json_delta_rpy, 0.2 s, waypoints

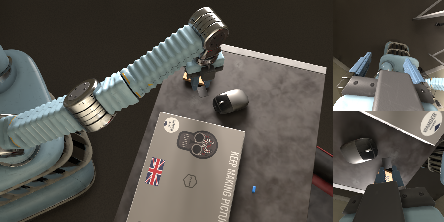R 606 -336 45, -1 0 -100, -99 17 1, 23. L 425 202 214, 0 0 -100, 0 -100 0, 94. Camera 278 -805 959, 20 42 -89, 90 -44 0

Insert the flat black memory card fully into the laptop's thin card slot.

{"right": {"position": {"x": -3.9, "y": -12.6, "z": -2.6}, "rotation": {"roll": 0.0, "pitch": 0.1, "yaw": -10.1}, "grip": 0.18}, "left": {"position": {"x": -0.1, "y": 0.3, "z": 0.0}, "rotation": {"roll": 0.0, "pitch": -0.1, "yaw": 0.0}}}
